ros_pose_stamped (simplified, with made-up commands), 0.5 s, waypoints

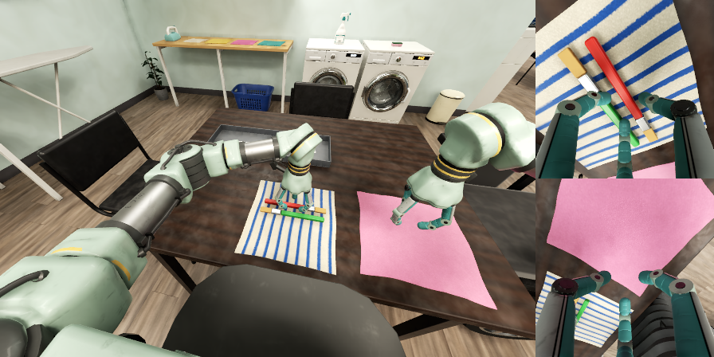R 450 -272 131, 0 0 -100, -100 0 0, 46, tips 0 -31 146, 27 16 146, -26 15 146. L 519 13 31, 0 0 -100, 100 -1 0, 45, tips 0 31 147, 27 -15 147, -26 -15 147. Base. Camera 107 15 536, 70 15 -70, 20 -98 0
right_pose: {position: {x: 0.4502, y: -0.2723, z: 0.1309}, orientation: {x: -0.707, y: 0.707, z: -0.001, w: 0.001}}
right_gripper: {position: 0.0456}
right_thumb: {thumb_x: 0.0000, thumb_y: -0.0309, thumb_z: 0.1463}
right_index: {index_x: 0.0266, index_y: 0.0157, index_z: 0.1464}
right_middle: {middle_x: -0.0264, middle_y: 0.0155, middle_z: 0.1462}
left_pose: {position: {x: 0.5186, y: 0.0126, z: 0.0308}, orientation: {x: 0.712, y: 0.702, z: 0.001, w: 0.002}}
left_gripper: {position: 0.0454}
left_thumb: {thumb_x: 0.0000, thumb_y: 0.0310, thumb_z: 0.1469}
left_index: {index_x: 0.0267, index_y: -0.0150, index_z: 0.1469}
left_middle: {middle_x: -0.0263, middle_y: -0.0154, middle_z: 0.1469}
base: {forward: 0.0000, left: 0.0000, turn_left: 0.000}

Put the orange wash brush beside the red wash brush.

right_pose: {position: {x: 0.4502, y: -0.2723, z: 0.1309}, orientation: {x: -0.707, y: 0.707, z: -0.001, w: 0.000}}
right_gripper: {position: 0.0459}
right_thumb: {thumb_x: 0.0000, thumb_y: -0.0309, thumb_z: 0.1462}
right_index: {index_x: 0.0268, index_y: 0.0158, index_z: 0.1463}
right_middle: {middle_x: -0.0269, middle_y: 0.0156, middle_z: 0.1461}
left_pose: {position: {x: 0.5191, y: 0.0127, z: 0.0573}, orientation: {x: 0.712, y: 0.702, z: 0.001, w: 0.002}}
left_gripper: {position: 0.0459}
left_thumb: {thumb_x: 0.0000, thumb_y: 0.0313, thumb_z: 0.1469}
left_index: {index_x: 0.0263, index_y: -0.0153, index_z: 0.1469}
left_middle: {middle_x: -0.0264, middle_y: -0.0154, middle_z: 0.1469}
